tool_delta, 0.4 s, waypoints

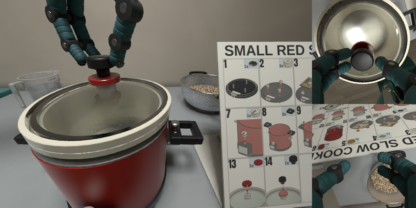R 350 -30 263, 0 100 0, -100 0 4, 40, tips 0 -29 146, 12 28 147, -12 28 146. L -73 18 174, 0 100 0, 90 0 -44, 35, tips 0 26 145, 12 -26 146, -12 -27 146. Base. Head -4 29. Camera 272, 0 48 88, 100 0 0

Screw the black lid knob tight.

R500500501t500500499i500500500m500500500 L502499500500500450504t500503500i500499500m500499500 B500500500
